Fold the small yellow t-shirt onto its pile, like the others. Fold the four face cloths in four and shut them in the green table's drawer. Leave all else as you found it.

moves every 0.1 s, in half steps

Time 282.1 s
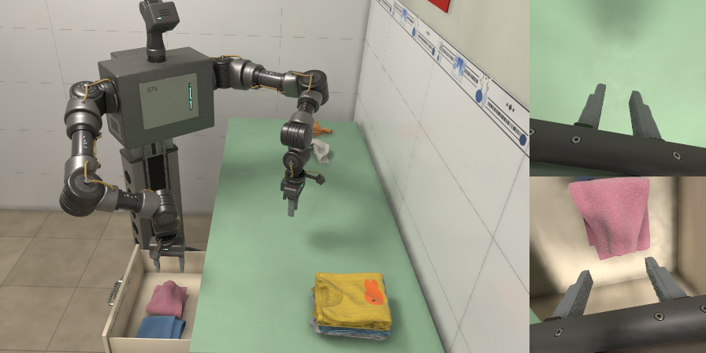C532 R428776538500600503400500501070e381680509 L532737571500600500467500406032e547644624

R499466504
R500486503
hold
hold
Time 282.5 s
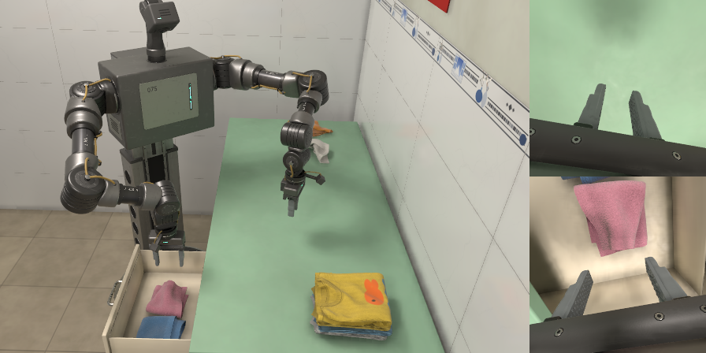C532 R428771538500600500400500501070e382677508 L532737571500600500467500406032e547644624

hold
R499502494500486500497
R498504486501472498494e494490495
R497504480503462500500
R497504480504462498497
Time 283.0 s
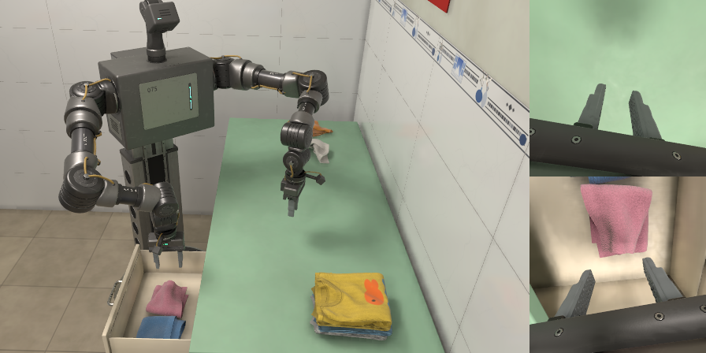C532 R428772536501600501401501487064e381676508 L532738571500600500467500406032e547644624

R497506483504462498500
R497506480504462498500
R497506480504462498500
R497504480504462498495
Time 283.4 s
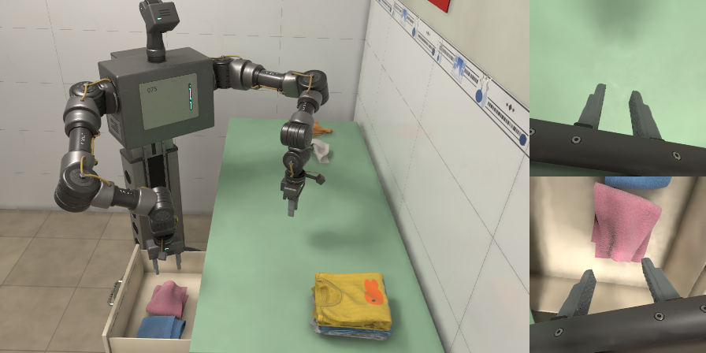C532 R428773533501600504408502462061e379675507 L532737571500600500467500406032e547644624

R497504483504464498500
R497504483504462498497
R497506480503462500500
R497506480504462498497
